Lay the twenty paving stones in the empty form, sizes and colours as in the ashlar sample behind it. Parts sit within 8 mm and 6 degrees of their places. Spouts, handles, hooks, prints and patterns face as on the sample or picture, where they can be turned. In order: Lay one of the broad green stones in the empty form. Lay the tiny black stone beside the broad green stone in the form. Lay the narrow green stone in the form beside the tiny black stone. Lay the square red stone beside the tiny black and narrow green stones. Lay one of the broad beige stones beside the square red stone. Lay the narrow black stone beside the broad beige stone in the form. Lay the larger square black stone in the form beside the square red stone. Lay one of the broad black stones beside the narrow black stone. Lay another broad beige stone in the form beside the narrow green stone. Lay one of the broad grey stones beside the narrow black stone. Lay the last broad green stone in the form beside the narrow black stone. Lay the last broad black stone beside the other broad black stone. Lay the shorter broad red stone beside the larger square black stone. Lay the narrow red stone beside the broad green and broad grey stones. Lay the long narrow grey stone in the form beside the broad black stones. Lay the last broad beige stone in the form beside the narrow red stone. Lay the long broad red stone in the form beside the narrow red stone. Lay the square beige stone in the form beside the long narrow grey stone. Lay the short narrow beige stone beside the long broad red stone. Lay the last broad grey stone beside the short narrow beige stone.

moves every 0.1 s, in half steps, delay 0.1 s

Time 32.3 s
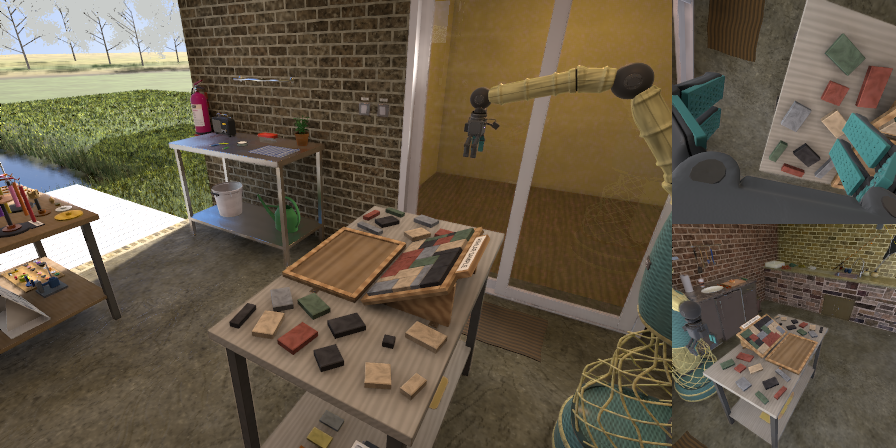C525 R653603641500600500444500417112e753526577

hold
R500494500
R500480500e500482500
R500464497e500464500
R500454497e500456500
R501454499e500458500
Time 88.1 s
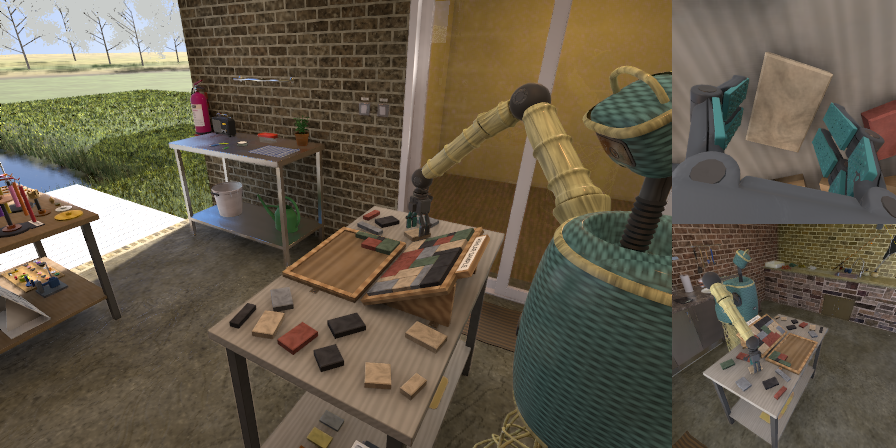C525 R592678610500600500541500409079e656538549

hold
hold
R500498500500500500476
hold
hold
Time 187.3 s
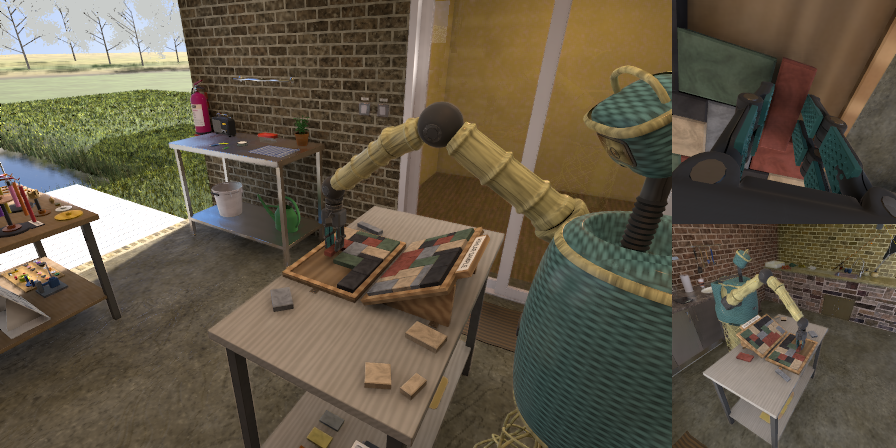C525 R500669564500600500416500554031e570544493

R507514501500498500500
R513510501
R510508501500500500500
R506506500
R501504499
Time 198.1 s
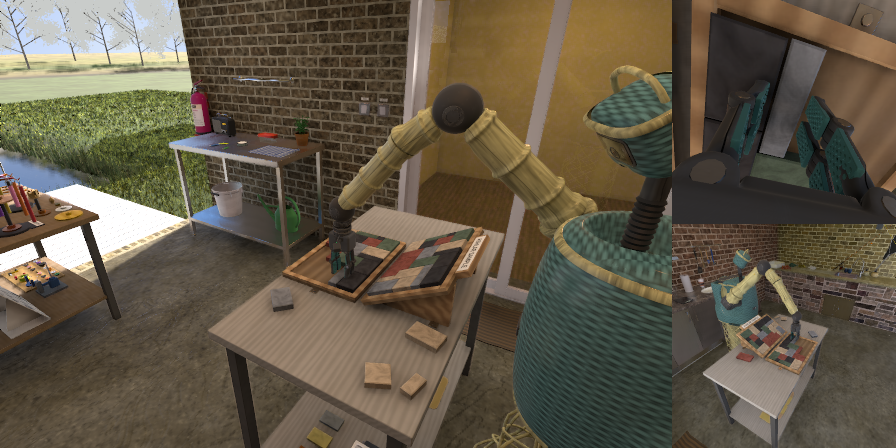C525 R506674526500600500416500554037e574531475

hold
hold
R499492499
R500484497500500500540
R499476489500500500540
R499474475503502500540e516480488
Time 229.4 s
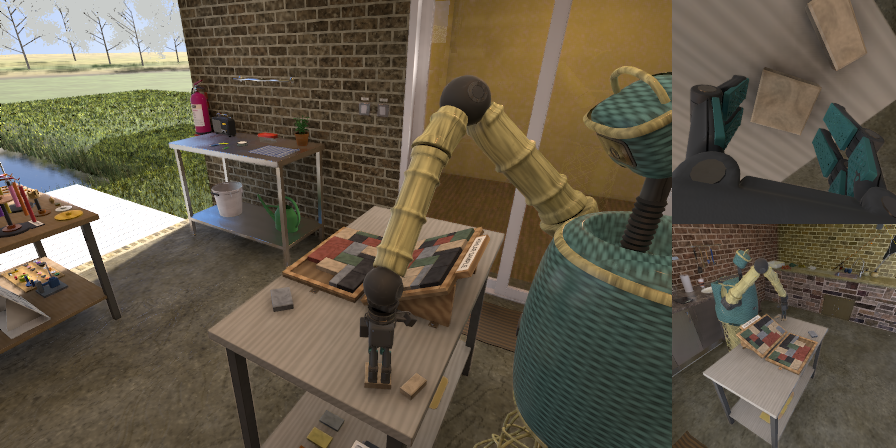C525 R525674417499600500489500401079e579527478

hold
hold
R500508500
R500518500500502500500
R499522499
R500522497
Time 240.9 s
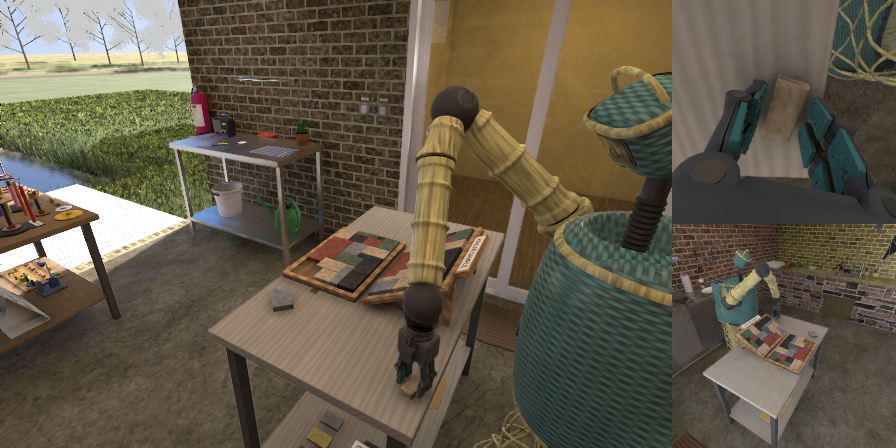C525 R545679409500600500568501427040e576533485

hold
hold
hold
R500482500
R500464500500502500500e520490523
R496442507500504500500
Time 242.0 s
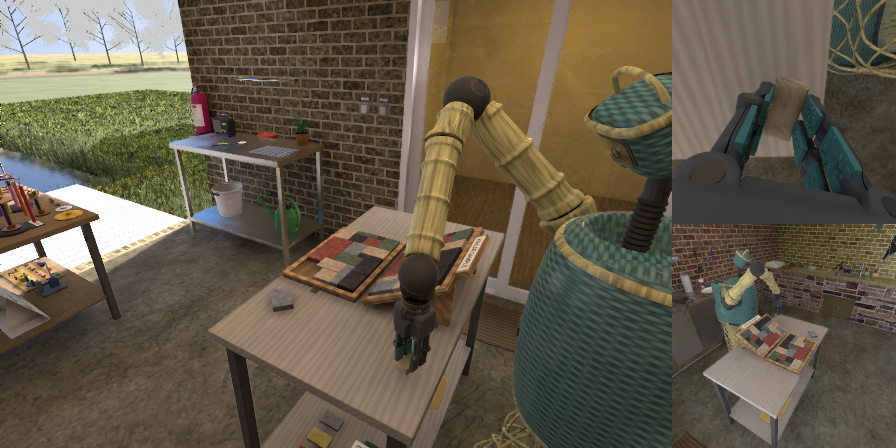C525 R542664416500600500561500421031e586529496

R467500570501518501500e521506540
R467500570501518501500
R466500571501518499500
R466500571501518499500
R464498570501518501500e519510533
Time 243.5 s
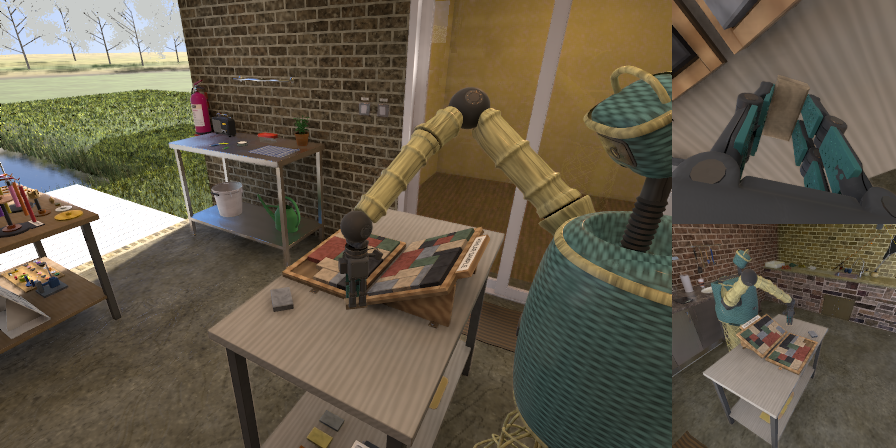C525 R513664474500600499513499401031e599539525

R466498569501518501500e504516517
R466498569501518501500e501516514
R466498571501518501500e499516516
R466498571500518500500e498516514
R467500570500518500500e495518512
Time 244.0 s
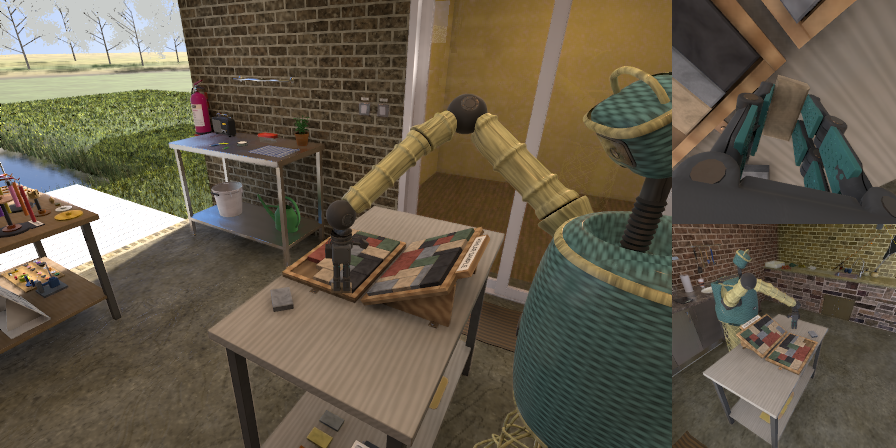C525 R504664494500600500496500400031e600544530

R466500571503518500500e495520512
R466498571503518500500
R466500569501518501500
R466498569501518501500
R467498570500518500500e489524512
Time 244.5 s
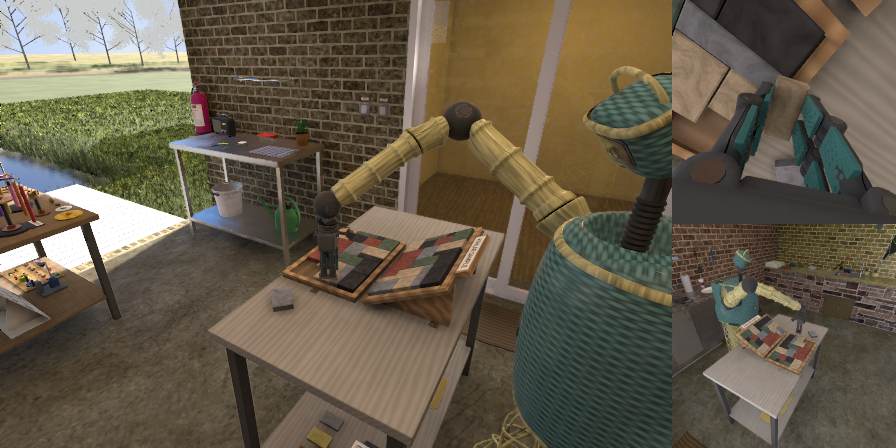C525 R494664513500600500479500402031e598549534

R466500569500518500500e488528513
R466502571501518501500e485528508
R464502570501518501500e483528504
R466504569501518501500e480530504
R467508570501518501500e478532504
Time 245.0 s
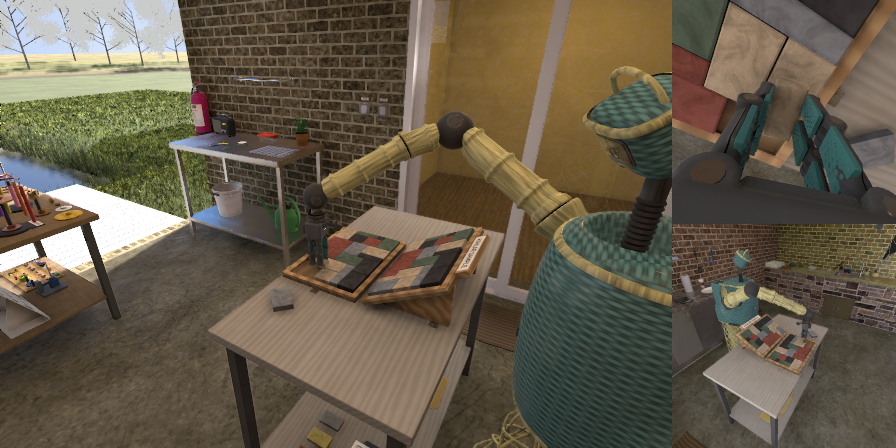C525 R484664533500600500462500407031e594557536

R470514564501518501500e478534504
R473514554500518500500
R481510536501514501500
R490506520501510501500
R498500509
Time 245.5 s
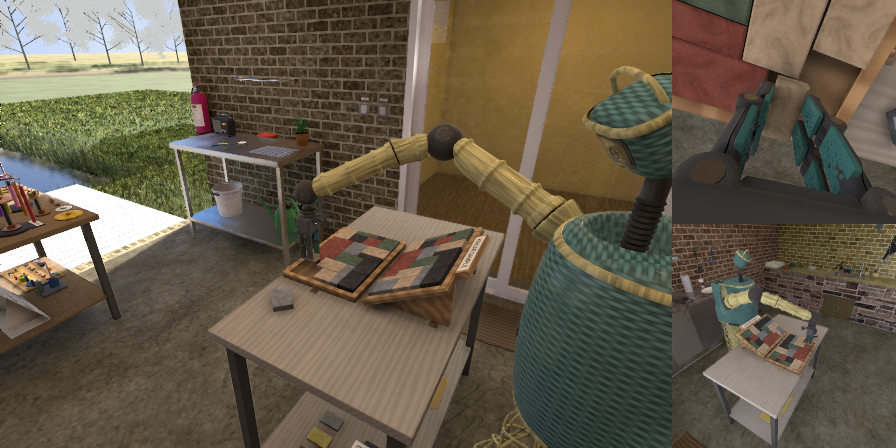C525 R476668549500600500448500415031e588566537

R499498501
hold
hold
hold
hold
R500504500
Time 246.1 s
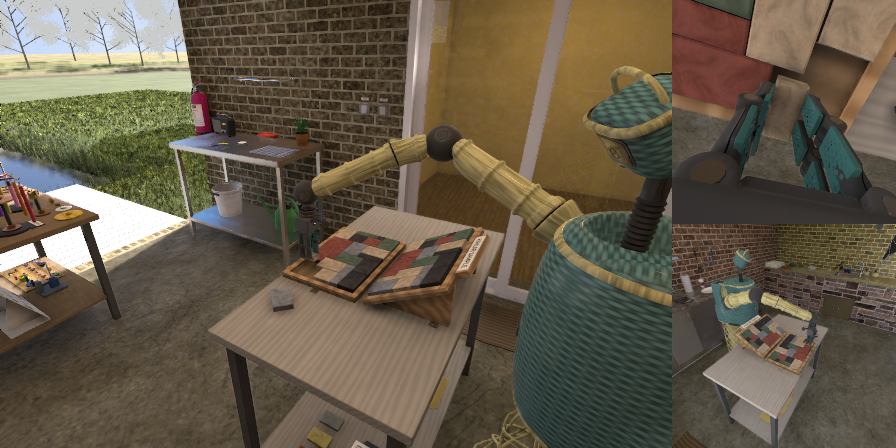C525 R476668550500600500446500416031e587566537

R500510500
R500516500
R501518499
R508516500
R513512501
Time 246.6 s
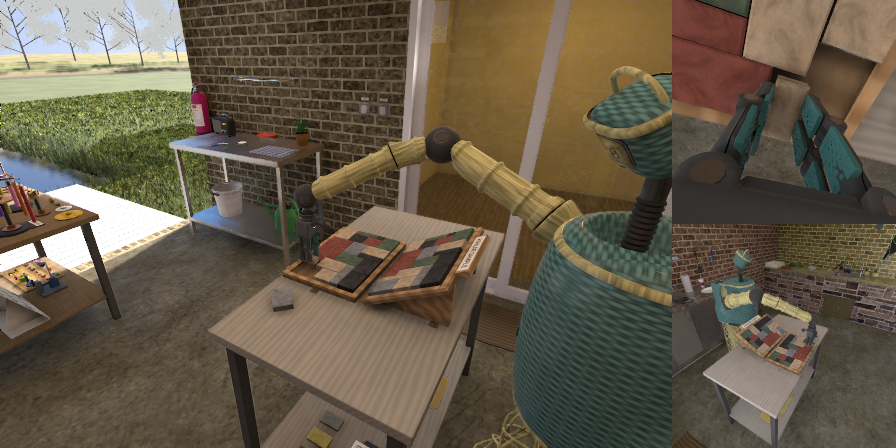C525 R476672550500600500446500416031e586568537

R511508502
R504506501
R500504500
R499504499501500499510
hold
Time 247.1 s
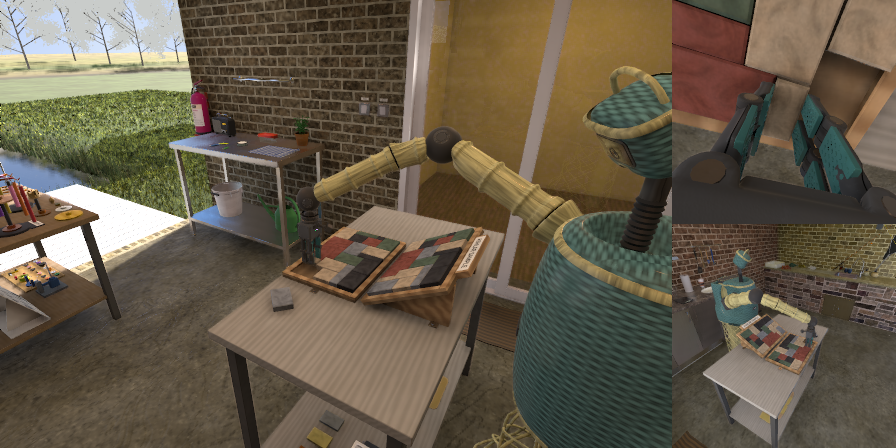C525 R478674550500600500446500416031e587568538

R499498499500500500500
hold
hold
R501500499500500500492
hold
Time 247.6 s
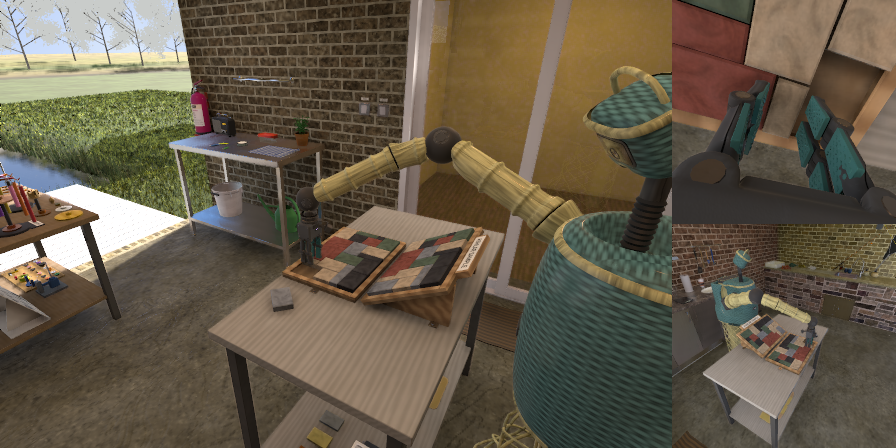C525 R478674550500600500446500416042e587568537

hold
hold
hold
R499494499
R499486499500500500540
R495476490500506500540
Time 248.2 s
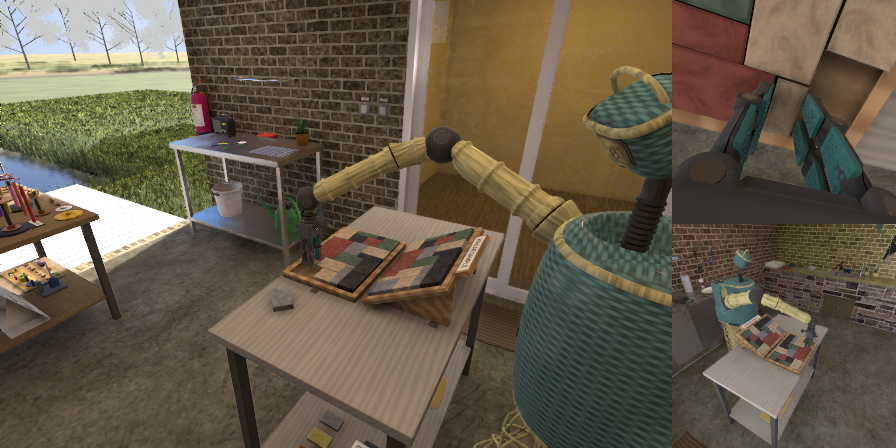C525 R478673550500600500446500416033e587568537

R492472476500514500540e494486489
R480478456500522500527e485484478
R471488436500530500500e471484463
R463496419500534500500e462484453
R458500409500534500500e456486444
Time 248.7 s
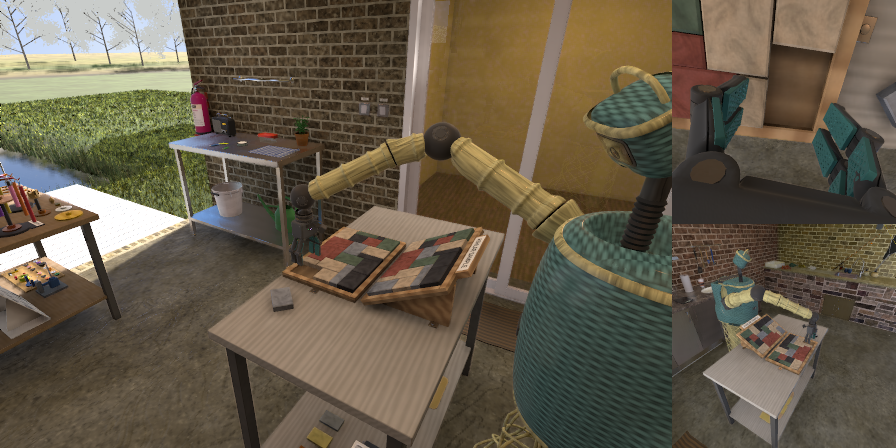C525 R473668539500600500431500428079e584564532

R458500406500534500500e456490444
R458502406500534500500
R458508406500534500500
R459514407500534500500
R463518416500534500500e459506444
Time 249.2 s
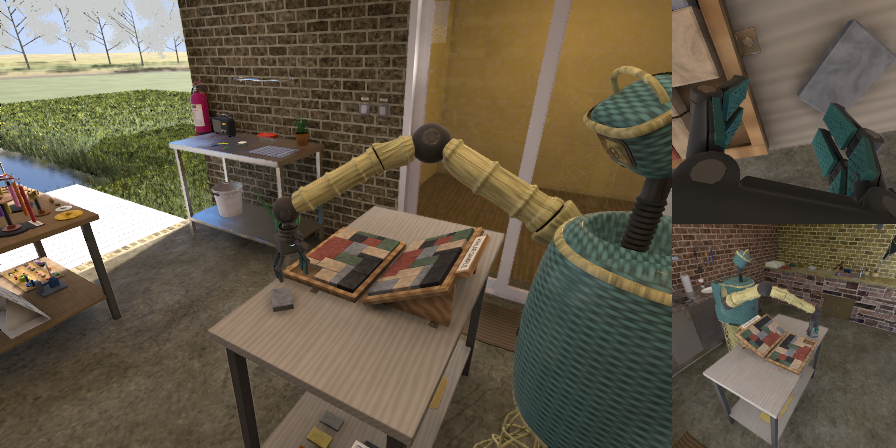C525 R461670513500600500411501455079e571561516

R468520431500534500500e465510452
R479516452499526501500e475506465
R487510470499516501500e486504480
R495502485500508500500e494504492
R498502496500502500500e499502499
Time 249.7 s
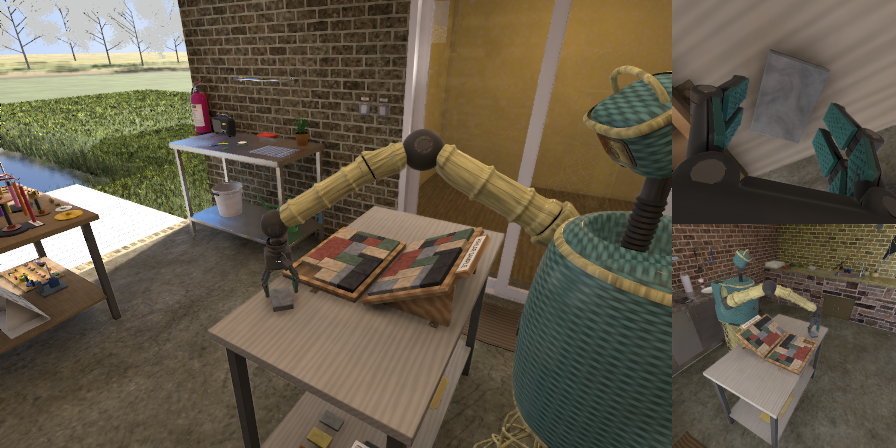C525 R455674499500600500403500477079e563563503

hold
hold
R500508500
R500518500
R500522500
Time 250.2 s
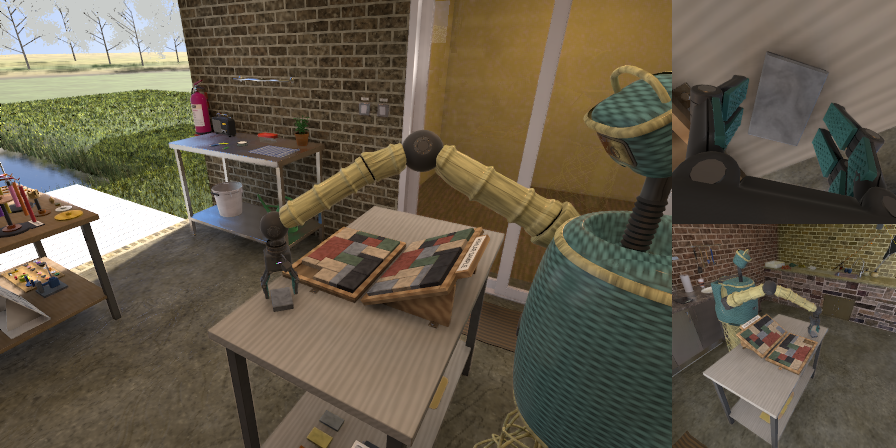C525 R455675499500600500403500477079e562564503

R500520500
R500514500
R500508500
R500504500
R500502500500500500476
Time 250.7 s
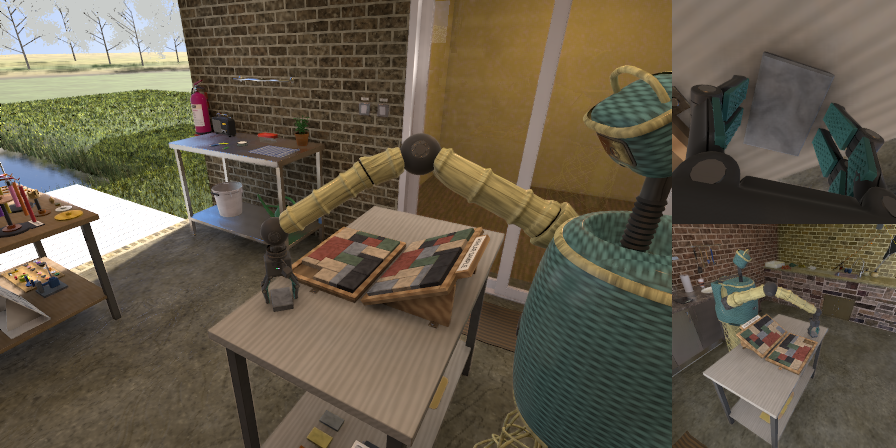C525 R455679499500600500403500477079e561566503

hold
hold
hold
hold
hold
R501482499
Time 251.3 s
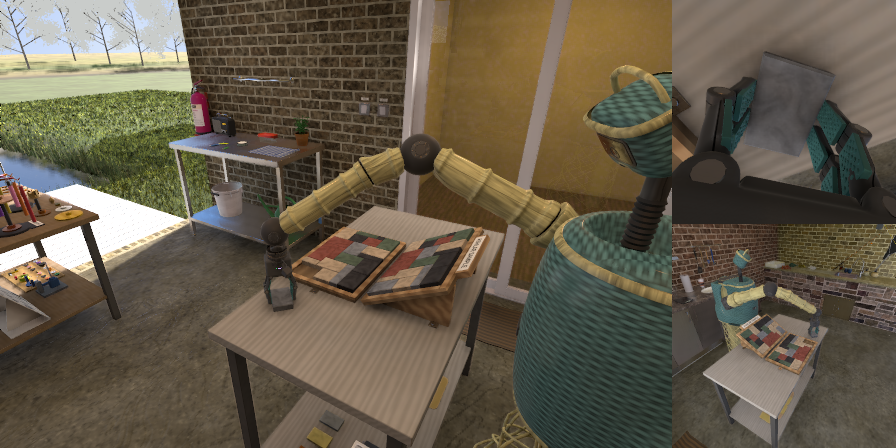C525 R455679499500600500403500477065e561566503

R501464501500498500500
R505438507500494500500
R508426515500488500500e528468514
R515442532500478500500
R522470547500470500500
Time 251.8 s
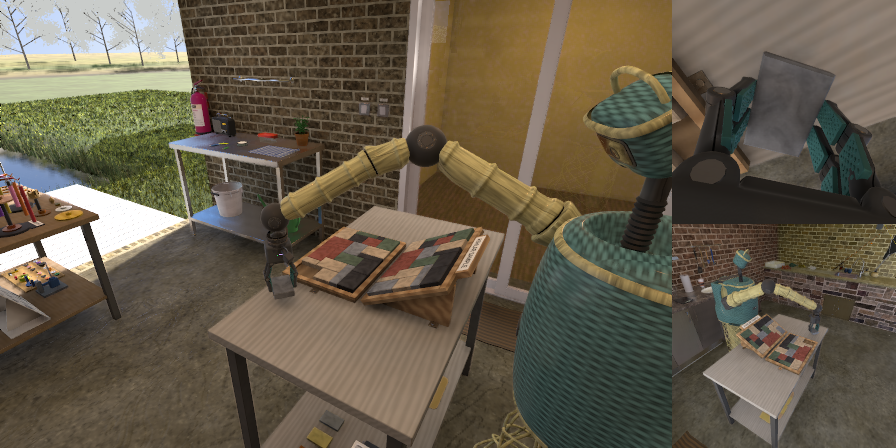C525 R456667501500600500404500470065e565560504

R529490561500466500500
R531496565500464500500
R534498568500466500500e536508556
R532500569500466500500
R532504569500466500500
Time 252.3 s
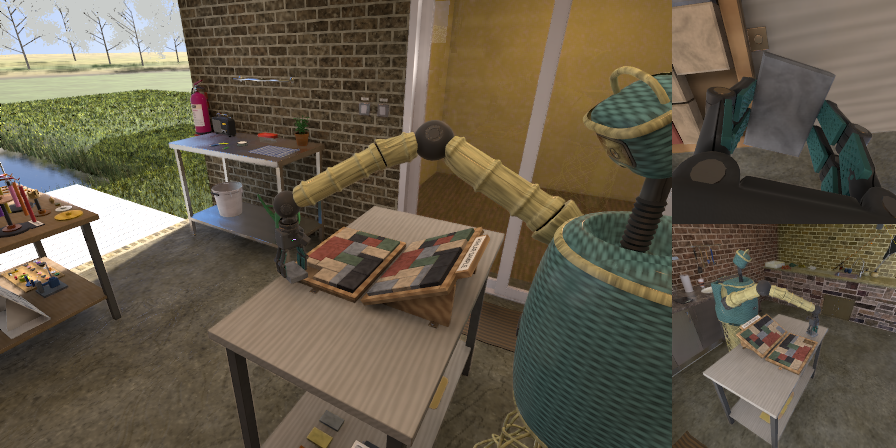C525 R464665519500600500419500441065e574560517

R534506568500466500500
R530510559500466500500
R526512552500468500500e525520541
R518510537501476499500
R510506522501484499500
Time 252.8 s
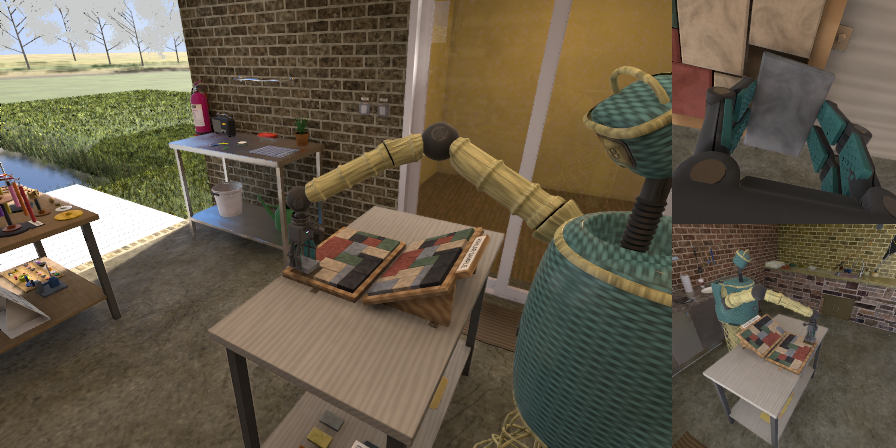C525 R472668535500600500441500419065e582563530

R505500507500492500500
hold
hold
R500496500
hold
R499502499
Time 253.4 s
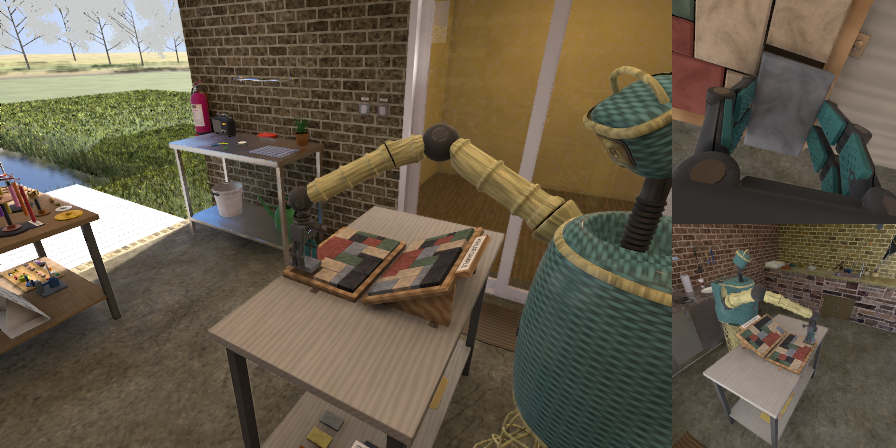C525 R473669537500600500446500416065e583565532

R500508500
R500514500
R500516500
R507514501
R513510501
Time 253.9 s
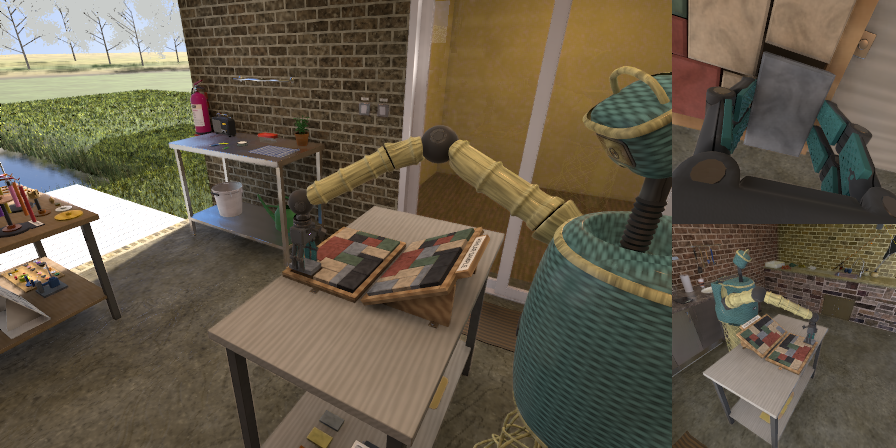C525 R472672537500600500445500416065e582566532

R511506499
R506504500
R500502500
R499502499500498500510
R499500499500498500503
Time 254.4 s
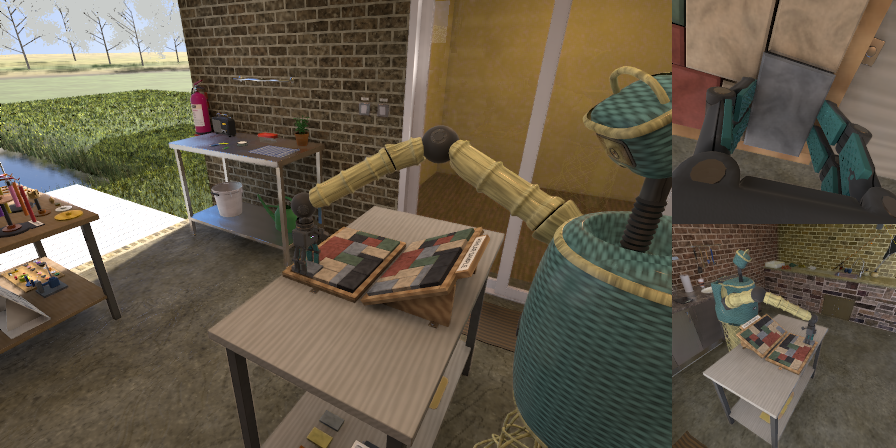C525 R474675538500600500445500416065e583566533

hold
hold
hold
hold
hold
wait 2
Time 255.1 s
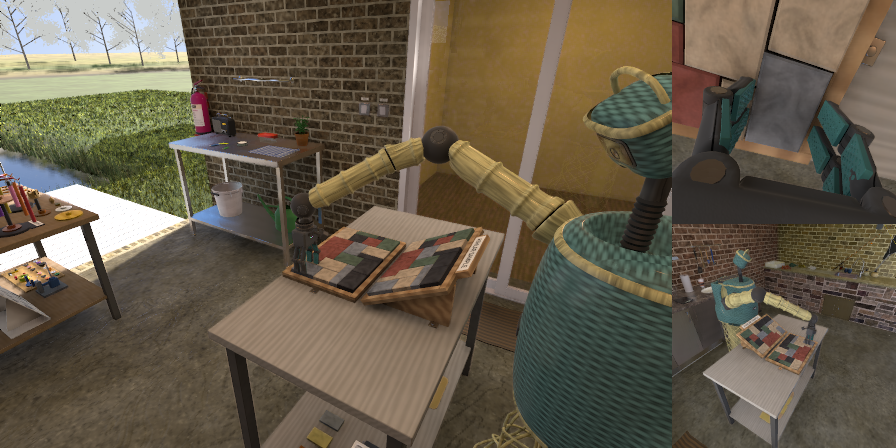C525 R474675538500600500446500416068e583567533

R501488499
R500472497500500500510
R498448496e511478497
R494426492e512470492
R489410485e509464484
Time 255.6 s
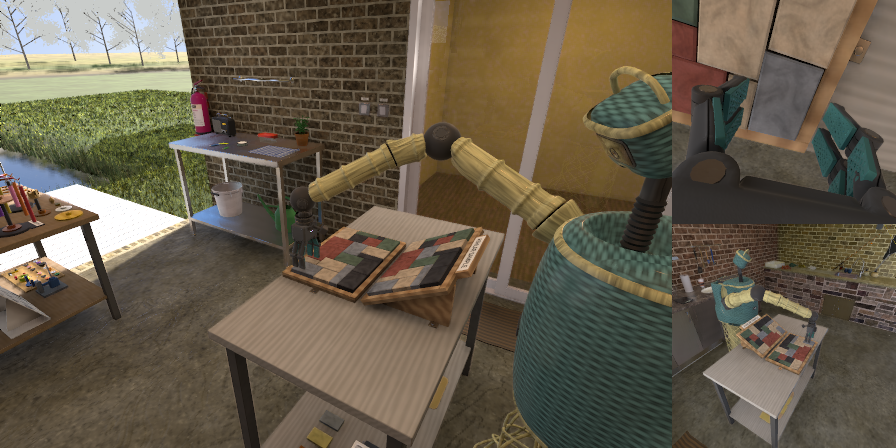C525 R474667537500600500446500416078e584564532

R484404475e504462477
R480412469e499466475
R478428467e491474474
R477456466e486486474
R477476466e483496477
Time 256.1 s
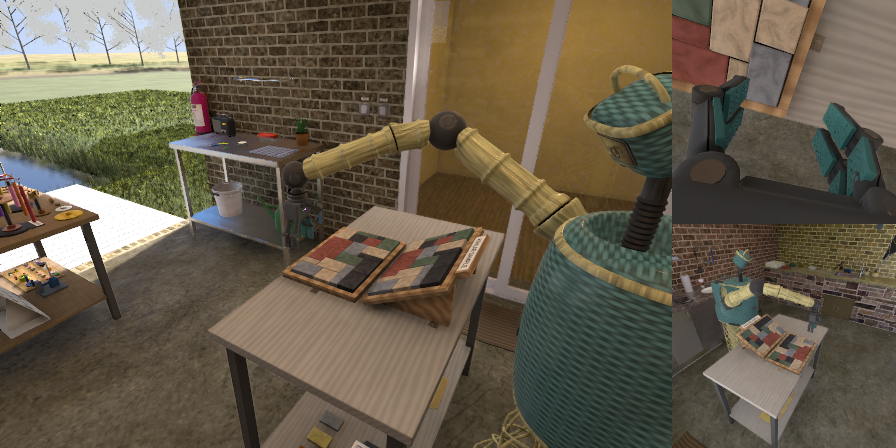C525 R469644530500600500446500416078e585555526

R477490466e482500478
R477496466e480502480
R480500469e481504483
R483502474e485504484
R488500481e489502488
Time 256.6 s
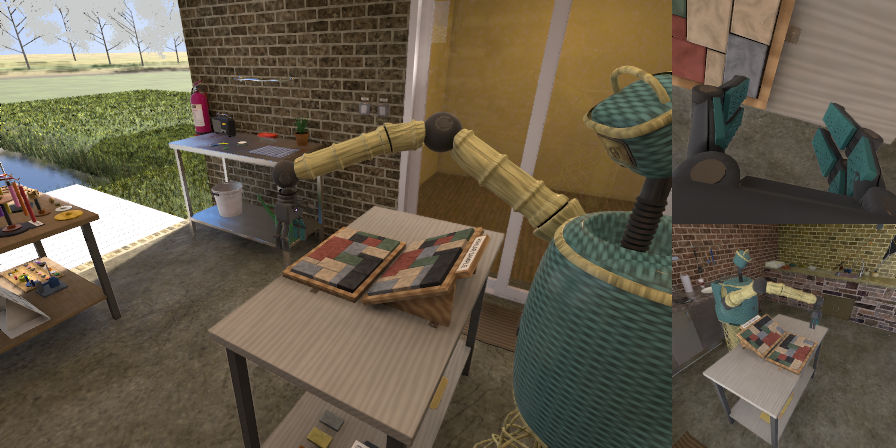C525 R463642521500600500446500416078e580554521

R494498489e494500495
R497500495e499500499
Re500502500
hold
hold
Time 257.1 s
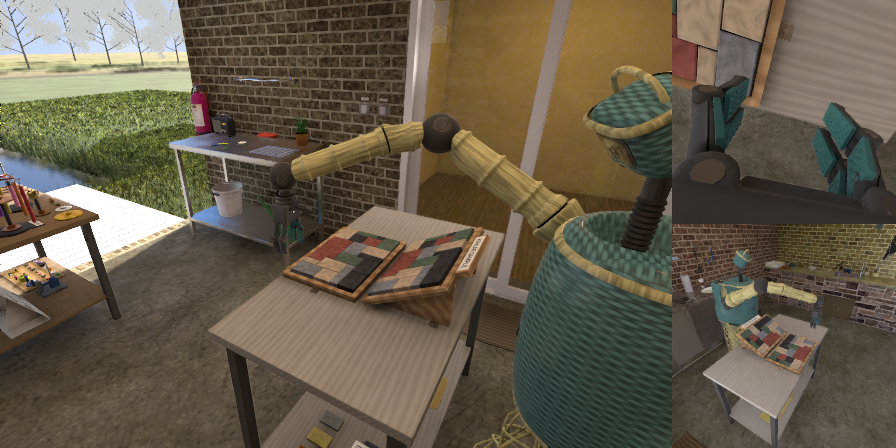C525 R462642519500600500446500416078e578555519

hold
hold
hold
hold
hold
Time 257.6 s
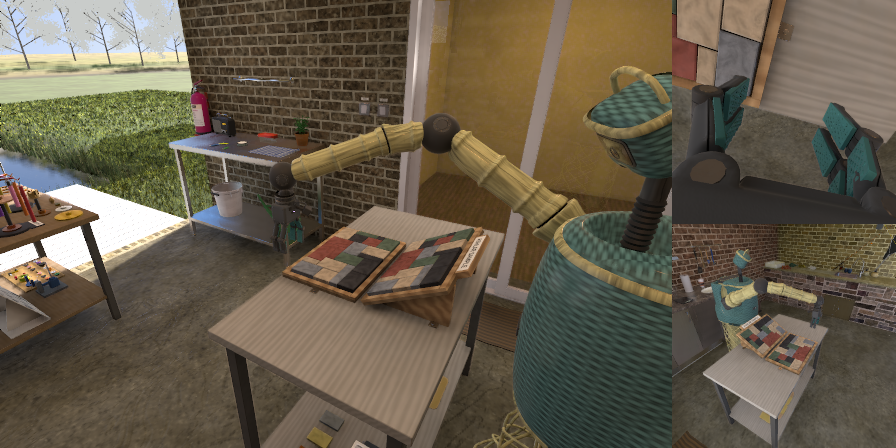C525 R462642519500600500446500416078e578555519

hold
hold
hold
hold
hold
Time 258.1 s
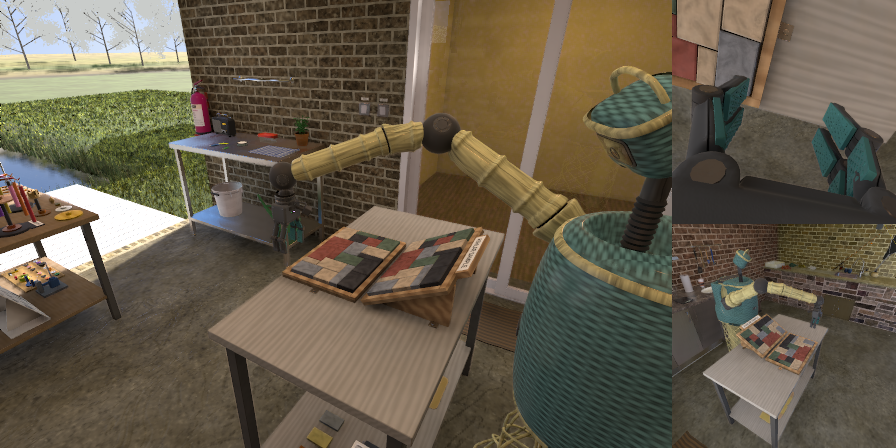C525 R462642519500600500446500416078e578555519

done
